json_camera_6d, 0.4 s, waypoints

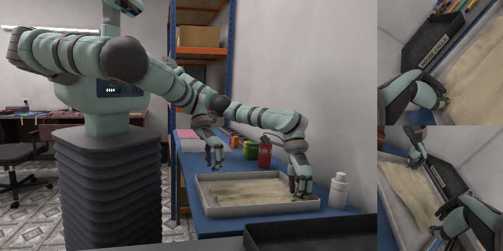R 72 119 583, -2 98 19, 46 17 -87, 22, tips 12 22 104, 18 57 105, 4 56 105. L 304 191 557, -3 95 32, -12 -32 94, 9, tips 12 -29 105, 18 -51 105, 4 -50 106. Base. Camera 308, 1 -98 -19
{"right": {"position": [0.072, 0.119, 0.583], "rotation": [0.888, -0.072, 0.454, 0.460, 0.172, -0.871], "gripper": 0.022, "thumb": [0.012, 0.022, 0.104], "index": [0.018, 0.057, 0.105], "middle": [0.004, 0.056, 0.105]}, "left": {"position": [0.304, 0.191, 0.557], "rotation": [-0.992, 0.011, -0.124, -0.121, -0.324, 0.938], "gripper": 0.009, "thumb": [0.012, -0.029, 0.105], "index": [0.018, -0.051, 0.105], "middle": [0.004, -0.050, 0.106]}, "base": [0.000, 0.000, 0.000]}

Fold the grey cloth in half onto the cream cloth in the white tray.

{"right": {"position": [0.073, 0.119, 0.584], "rotation": [0.888, -0.073, 0.453, 0.459, 0.172, -0.872], "gripper": 0.022, "thumb": [0.013, 0.022, 0.104], "index": [0.018, 0.057, 0.105], "middle": [0.004, 0.057, 0.105]}, "left": {"position": [0.301, 0.168, 0.557], "rotation": [-0.992, 0.010, -0.124, -0.121, -0.324, 0.938], "gripper": 0.008, "thumb": [0.012, -0.029, 0.104], "index": [0.018, -0.051, 0.106], "middle": [0.003, -0.049, 0.106]}, "base": [0.000, 0.000, -0.001]}
